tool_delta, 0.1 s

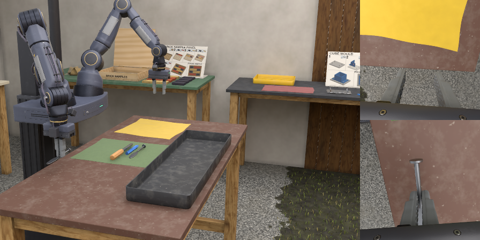R -451 556 1609, 1 100 0, 95 0 -31, 6. L -108 459 2385, 0 100 0, -95 0 31, 44. Base. Camera 618, 0 25 97, 100 -1 0

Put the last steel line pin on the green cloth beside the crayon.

R510508483500500500494 L520492500
